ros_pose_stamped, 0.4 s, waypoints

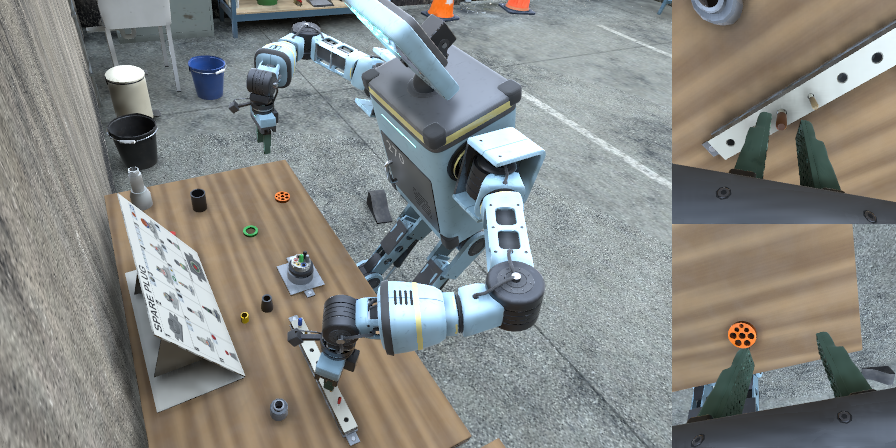R 407 -346 167, 0 0 -100, -1 -100 0, 58. L 513 419 70, 1 0 -100, -70 -71 0, 24. Base. Camera 777 828 954, -37 -64 -67, -90 42 8
right_pose: {position: {x: 0.4067, y: -0.3464, z: 0.1665}, orientation: {x: 1.000, y: -0.006, z: -0.001, w: 0.002}}
right_gripper: {position: 0.0584}
left_pose: {position: {x: 0.5127, y: 0.4192, z: 0.0696}, orientation: {x: -0.925, y: 0.380, z: -0.004, w: 0.000}}
left_gripper: {position: 0.0243}
base: {forward: 0.0000, left: 0.0000, turn_left: 0.000}

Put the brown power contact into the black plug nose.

right_pose: {position: {x: 0.4066, y: -0.3464, z: 0.1661}, orientation: {x: 1.000, y: -0.006, z: -0.001, w: 0.002}}
left_pose: {position: {x: 0.5139, y: 0.4189, z: 0.0551}, orientation: {x: -0.925, y: 0.380, z: -0.004, w: 0.001}}
left_gripper: {position: 0.0183}
base: {forward: -0.0002, left: -0.0001, turn_left: 0.000}
